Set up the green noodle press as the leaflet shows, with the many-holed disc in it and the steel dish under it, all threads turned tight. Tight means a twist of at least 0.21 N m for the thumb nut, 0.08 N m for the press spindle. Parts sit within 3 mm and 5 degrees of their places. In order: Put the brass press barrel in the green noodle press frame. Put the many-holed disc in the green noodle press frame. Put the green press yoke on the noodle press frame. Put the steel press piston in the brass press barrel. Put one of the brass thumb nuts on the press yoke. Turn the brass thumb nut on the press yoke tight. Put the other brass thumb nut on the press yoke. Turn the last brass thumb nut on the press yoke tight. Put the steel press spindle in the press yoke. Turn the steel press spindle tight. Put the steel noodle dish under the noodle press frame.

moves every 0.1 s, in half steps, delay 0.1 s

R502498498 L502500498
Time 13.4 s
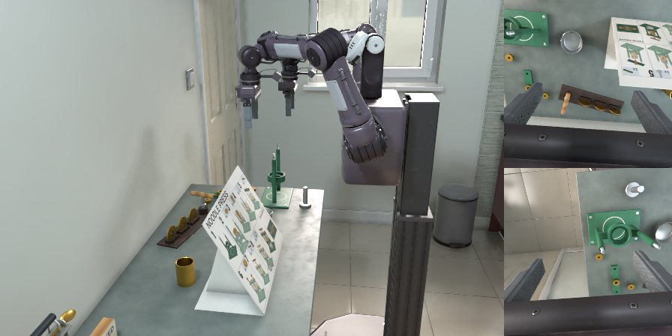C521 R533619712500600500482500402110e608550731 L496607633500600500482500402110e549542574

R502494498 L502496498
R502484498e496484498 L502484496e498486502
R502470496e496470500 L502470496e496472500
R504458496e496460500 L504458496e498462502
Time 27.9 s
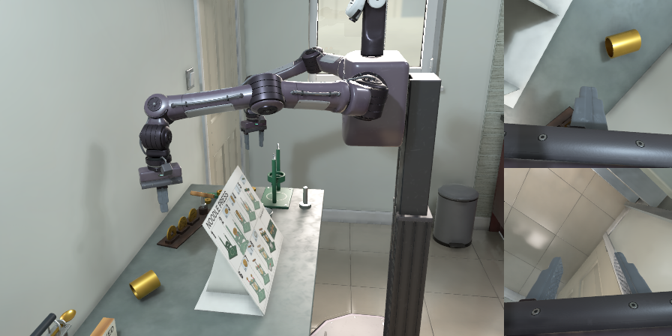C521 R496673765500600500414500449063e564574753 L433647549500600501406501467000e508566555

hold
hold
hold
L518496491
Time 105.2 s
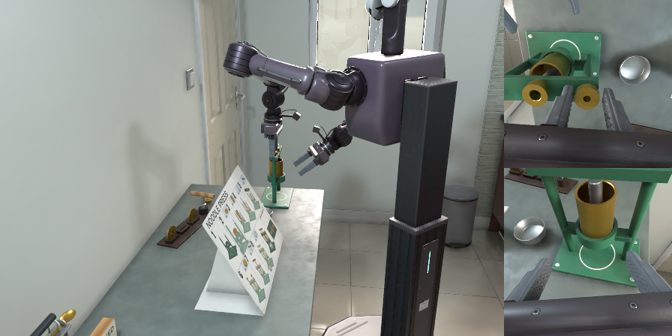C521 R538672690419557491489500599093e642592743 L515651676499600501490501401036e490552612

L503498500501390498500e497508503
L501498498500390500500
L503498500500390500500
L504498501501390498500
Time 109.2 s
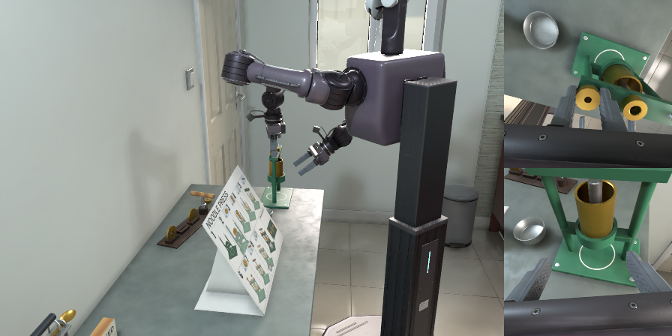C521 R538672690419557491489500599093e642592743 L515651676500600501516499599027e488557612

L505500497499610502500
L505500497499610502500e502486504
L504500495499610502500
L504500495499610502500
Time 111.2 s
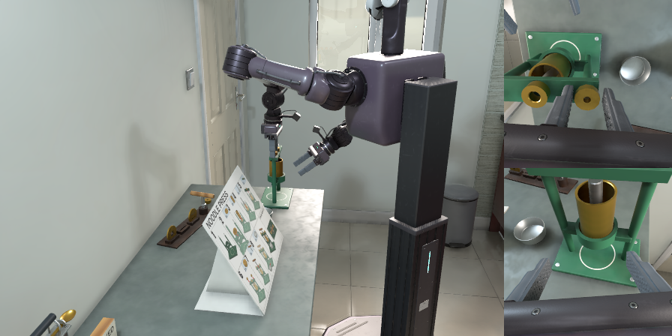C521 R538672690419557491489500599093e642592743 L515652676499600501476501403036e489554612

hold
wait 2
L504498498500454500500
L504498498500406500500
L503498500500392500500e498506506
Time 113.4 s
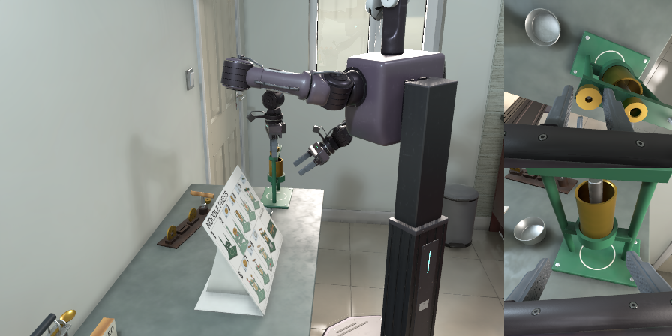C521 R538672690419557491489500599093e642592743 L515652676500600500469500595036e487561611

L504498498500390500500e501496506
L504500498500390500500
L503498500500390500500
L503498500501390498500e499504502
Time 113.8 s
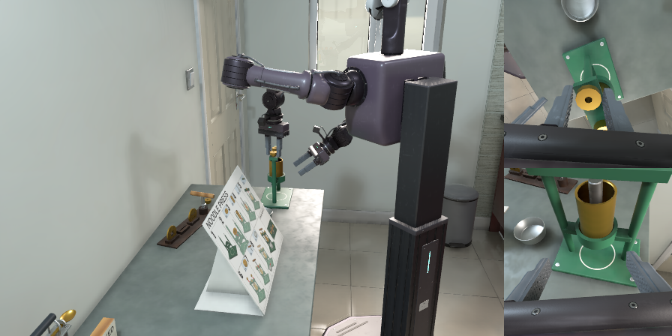C521 R538672690419557491489500599093e642592743 L515652676499600500409499541036e487562611

L501498498501390498500e503486503
L504498498500390500500
L504498498500396500464e501500506
L503498500500430500500
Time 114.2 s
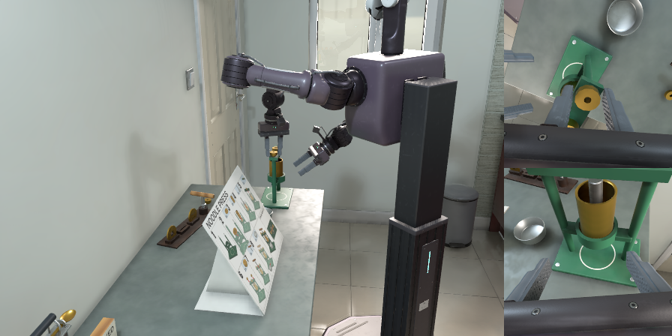C521 R538672689419557491489500599093e642592743 L515652675499600500408500461036e487561611

L503498500500470500500
L504500498500496500500
L503498500500514500500
L501498498500554500500
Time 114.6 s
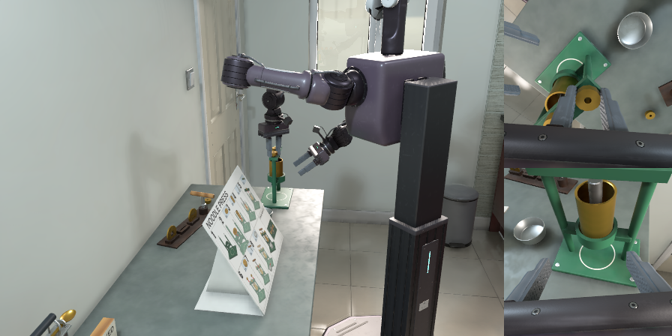C521 R538672690419557491489500599093e642592743 L515652676500600500412500453027e487561611

L503498500500592500500e502492504
L503498500499608502500
L503498500499610502500
L503498500499610502500e501490506
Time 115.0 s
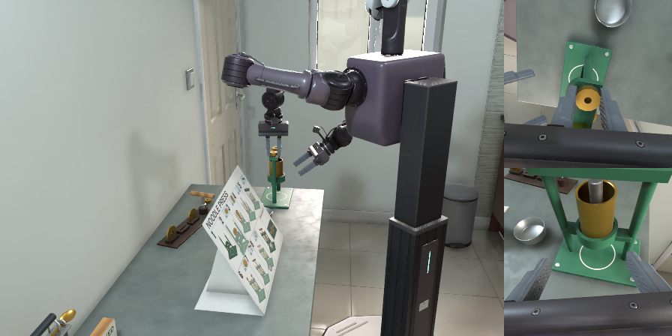C521 R538672689419557491489500599093e642592743 L515652676500600500404500527027e488560611

L504498498500610503500
L504498498500610503500e503486505
L504498498499610502500
L504498498500610503500
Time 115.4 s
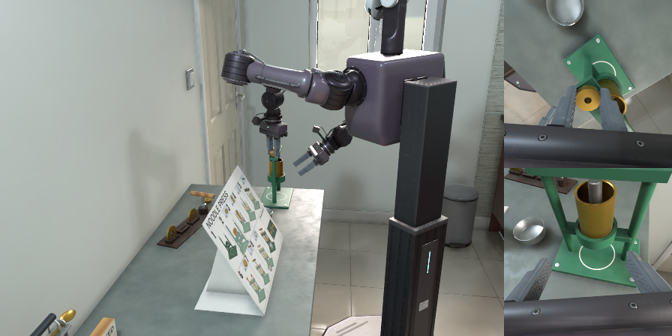C521 R538672690419557491489500599093e642592743 L515652676500600500455500590027e488557612

L504498498500610503500e504490508
L504498498499610502500
L505498497499610502500
L505498497499610502500e504486508
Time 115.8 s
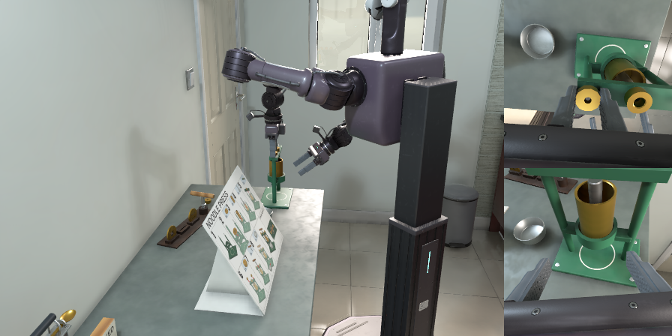C521 R538672690419557491489500599093e642592743 L515652676500600501536500593027e489556612

L505498497499610502500
L505498497499610502500
L504498495499612502500e503488505
L504498495499612502500e501500506
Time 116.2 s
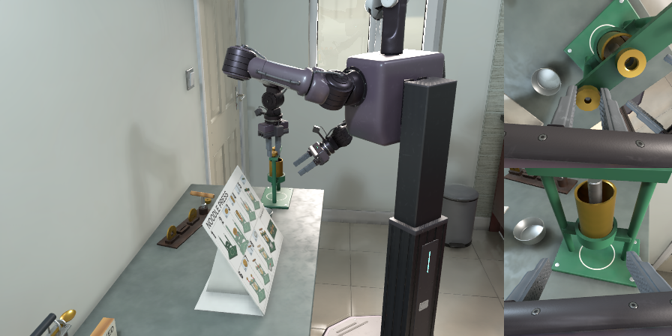C521 R538672690419557491489500599093e642592743 L515652676500600501594500535027e489553612

L504498495499610502500
L504498495499610502500
L504498495499610502500
L502498494500610503500
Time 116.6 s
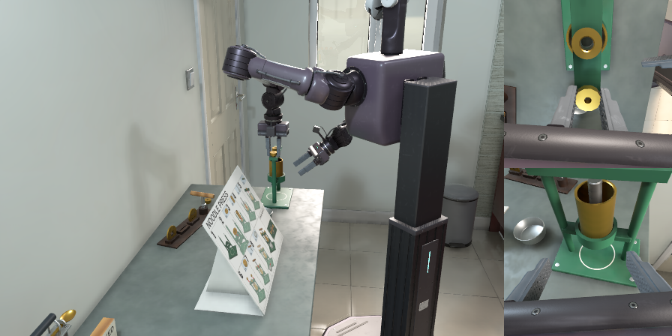C521 R538672690419557491489500599093e642592743 L515652676500600501589500454027e489554612

L501498496500610503500e499504504
L501498496499608504500
L501498496499610504500
L501498496500610503500
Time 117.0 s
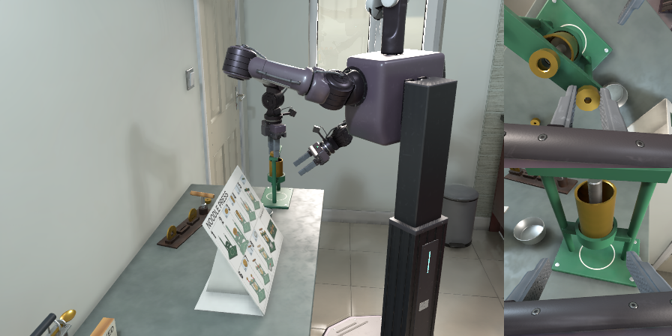C521 R538672690418557491489500599093e642592743 L515652676500600501525501403027e489554613

L501498496499602502510
L500498497500564503509e505488509
hold
hold
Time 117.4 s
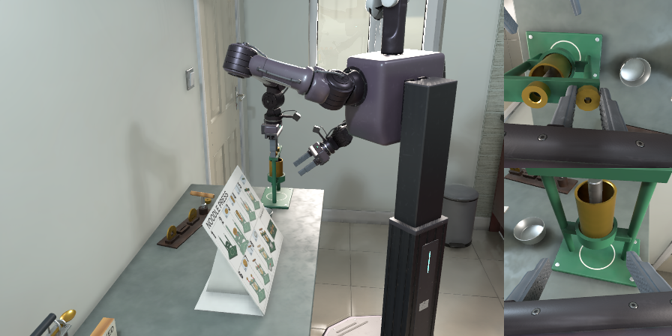C521 R538672690418557491489500599093e642592743 L515652676500600501476501403027e490552613

hold
hold
hold
hold
L504498498500500500500
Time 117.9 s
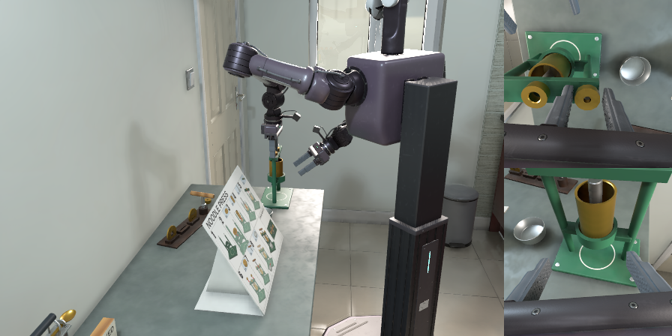C521 R538672689419557491489500599093e642592743 L515652676499600501476501403036e490552613

L504498498
hold
hold
L503498500500456500500
L503498500500414500500
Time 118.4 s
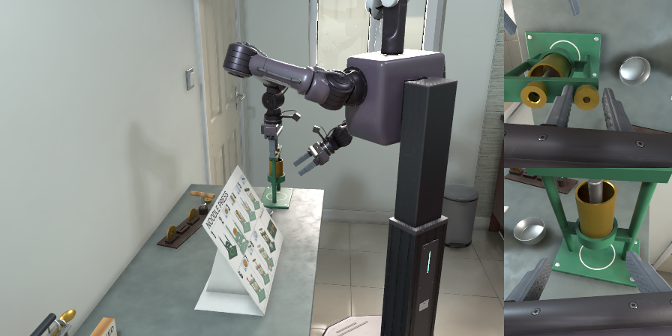C521 R538672690419557491489500599093e642592743 L515652676500600500489500401036e490553613

L503498500500400500500
L503500500500398500500e497508503
L503498500503398500500
L504498498502398501500
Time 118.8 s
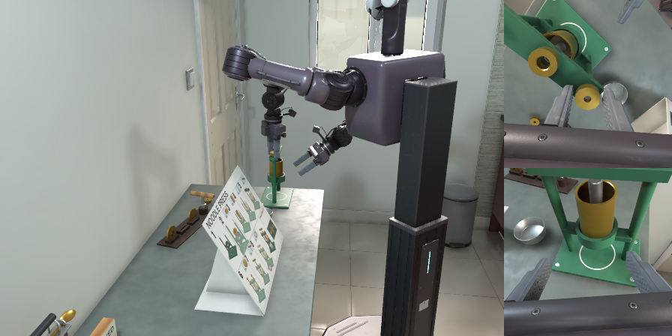C521 R538672690419557491489500599093e642592743 L515652676499600501561501421036e489555612

L504498498500398500500e498506506
L503498500501398498500
L503498500501398498500
L503500500500398500500e497502503
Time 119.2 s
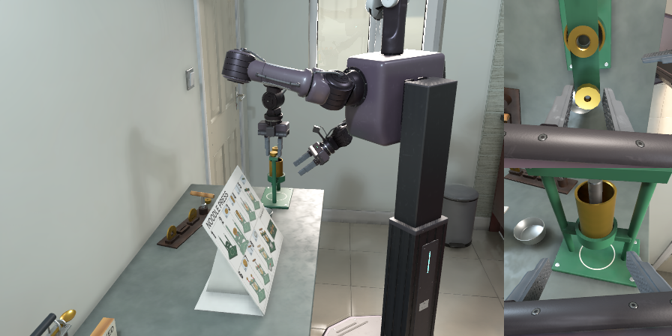C521 R538672690419557491489500599093e642592743 L515652676500600501599500487036e488558612

L501500498500398500500
L503498500500398500500
L504498498500398500500
L504498498500398500500e497504500
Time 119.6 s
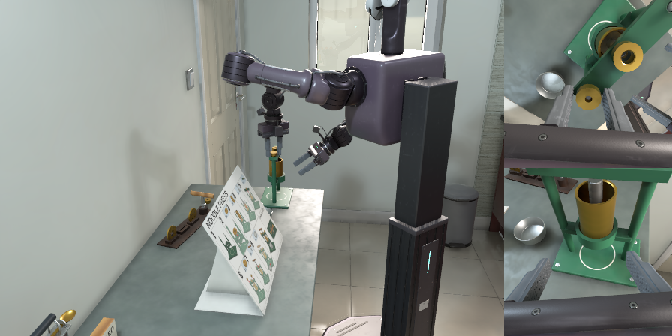C521 R538672690419557491489500599093e642592743 L515652676500600500580500560036e488559612

L504498498500398500500
L503498500502398501500
L503498500502398501500e497504500
L503498500501398498500
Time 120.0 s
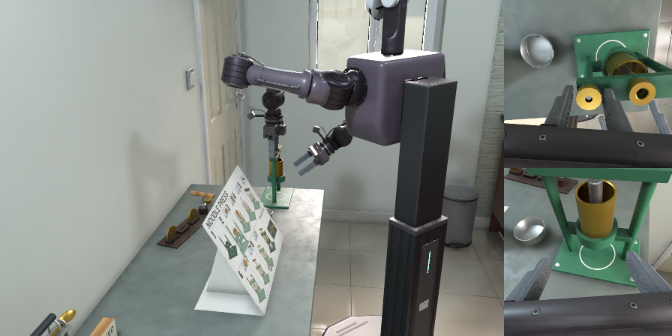C521 R538672690419557491489500599093e642592743 L515652676499600501515499599036e487560611

L503498500501398498500
L504500498500398500500
L504498498500398500500e499502504
L503498500500400500500e501494506
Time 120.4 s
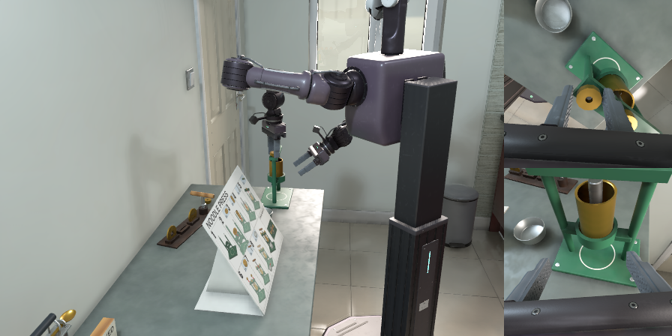C521 R538672689419557491489500599093e642592743 L515652676499600501441499581036e487562611

L503498500500400500500e502486507
L503498500500404500464
L503498500501434498500
L503500497501470498500
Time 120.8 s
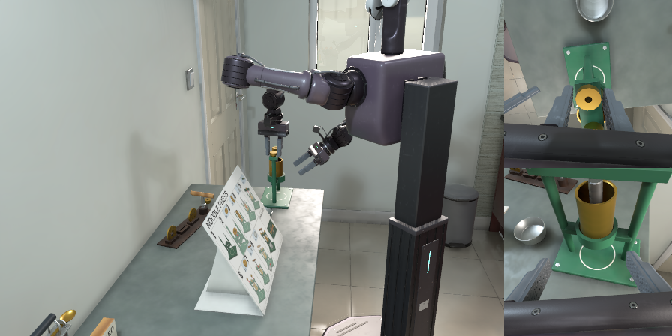C521 R538672690418557491489500599093e642592743 L515652676500600501404499528036e487561611

L501498498500496500500
L504498498499514502500
L504498498499550502500e501490506
L504498498499584502500
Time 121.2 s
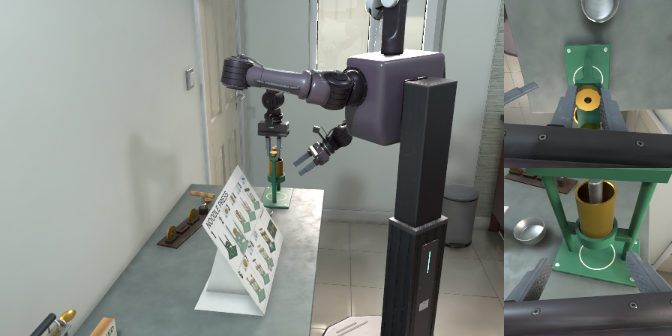C521 R538672690419557491489500599093e642592743 L515652676500600501409499541027e487561611

L504498498499598502500e502488507
L504498498499600502500
L504498498499602502500
L504498498499602502500e502490507
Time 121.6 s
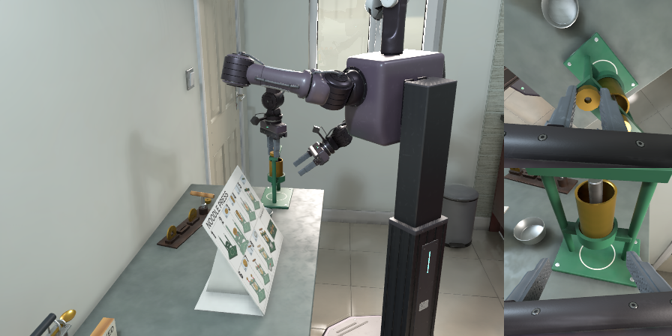C521 R538672690419557491489500599093e642592743 L515652676500600501462499593027e488559611

L504498498499600502500
L504498498499600502500
L505498497500602503500e504488508
L505498497500602503500
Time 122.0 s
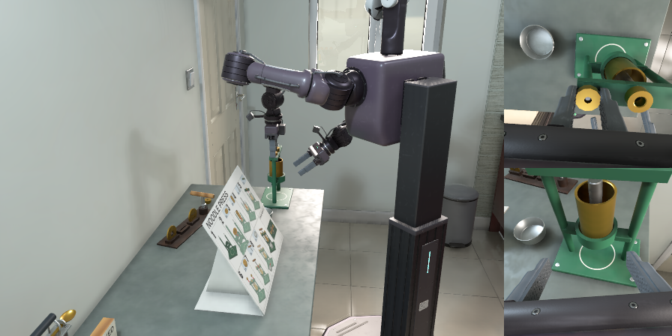C521 R538672690419557491489500599093e642592743 L515652676500600501537499593027e488557612

L505498497499602502500
L504498495499600502500e504490508
L504498495499600502500
L504498495499602502500
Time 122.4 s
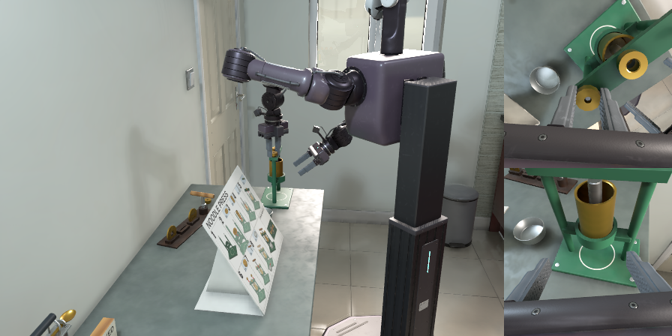C521 R538672690419557491489500599093e642592743 L515652676500600501591500541027e489556612

L504498495499602502500e505484509
L504498495497600503500
L504498495499600504500
L504498495500594503500e497510503
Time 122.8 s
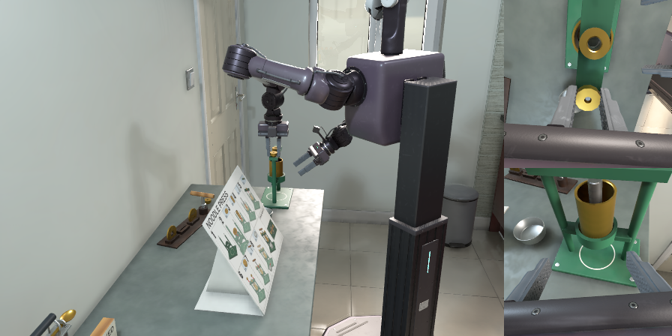C521 R538672690419557491489500599093e642592743 L515652676500600501594500466027e490553613

L503498497499560502500
hold
L503498497
hold
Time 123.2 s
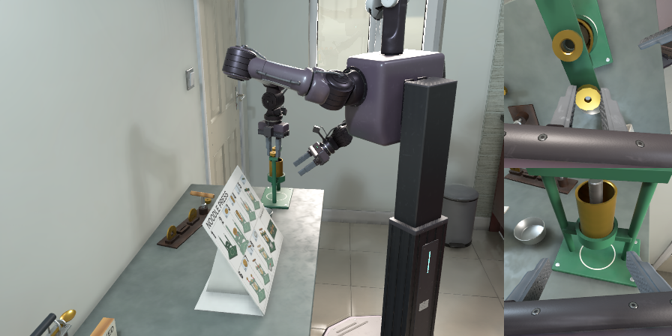C521 R538672690419557491489500599093e642592743 L515652676500600501583501444027e489555612

L503498497500504500510
L503498497500504500509
hold
hold
hold
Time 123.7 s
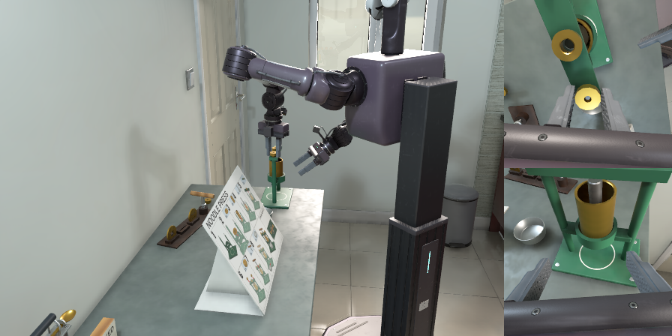C521 R538672690419557491489500599093e642592743 L515652676500600500582500443036e489555612

hold
hold
L503486500
L503470500
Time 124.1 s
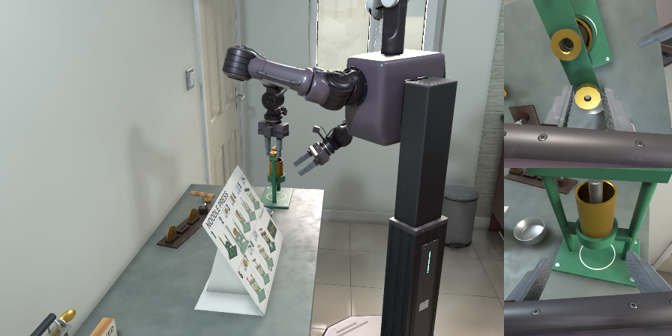C521 R538672690419557491489500599093e642592743 L515651676500600500582500443036e489554612

L501446498502496501500
L496426499500490500506
L475420502500468500500
L454426506500444500500e513472487
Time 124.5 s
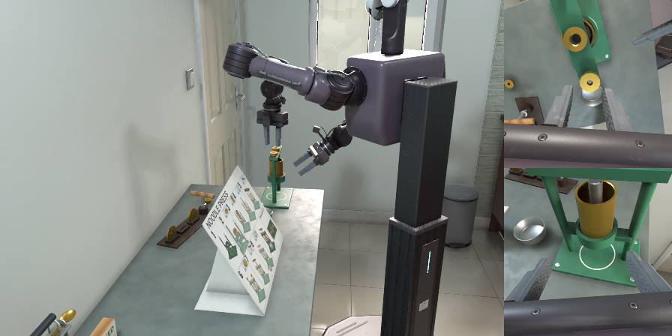C521 R538672689418557491489500599093e642592743 L512637676500600501588501453037e490551607

L441446509500432500500e512470492
L438464509500428500500e507484498
L442488507500426500500
L445510507500426500500
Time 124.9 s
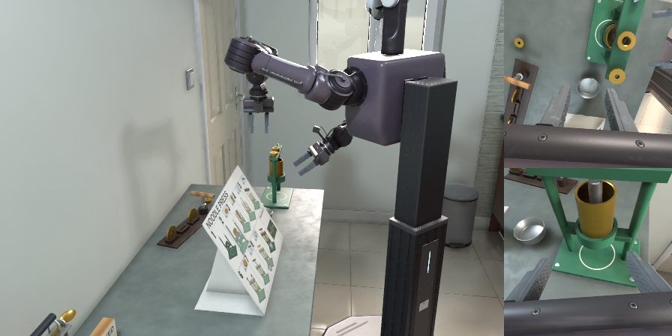C521 R538672690419557491489500599093e642592743 L499629678500600501600500506042e492548605

L448534506500426500500
L451552506500426500500
L451560506499426502500
L451564506499426502500
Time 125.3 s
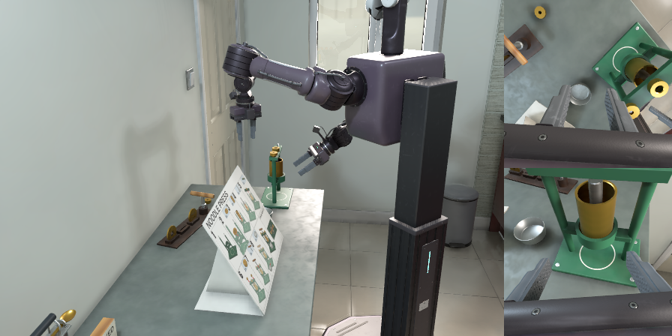C521 R538672689419557491489500599093e642592743 L487639679500600500581500559042e489553607

L452564507502426501500
L451562506502426501500
L452562505502426501500
L452562505502426501500
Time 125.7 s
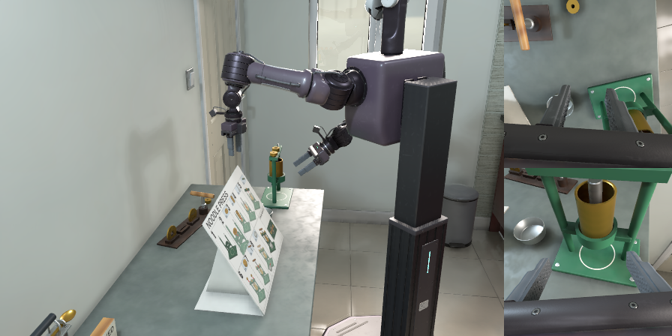C521 R538672690419557491489500599093e642592743 L475654681500600500536500593042e488560612

L452562507500426500500
L451562509500426500500
L452562507502426501500
L452562505502426501500
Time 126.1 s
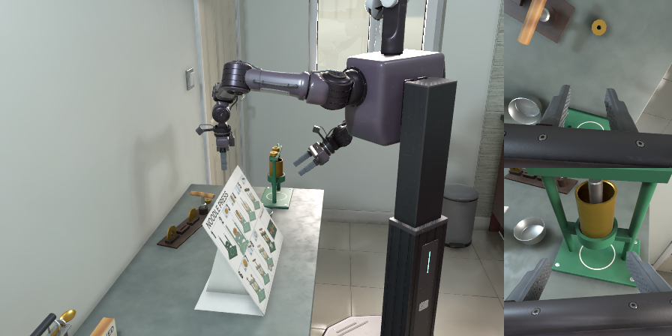C521 R538672690419557491489500599093e642592743 L464669683500600500480500598042e487568618

L452562505502426501500
L452562507502428501500
L455558507500432500500
L461552504500438500500
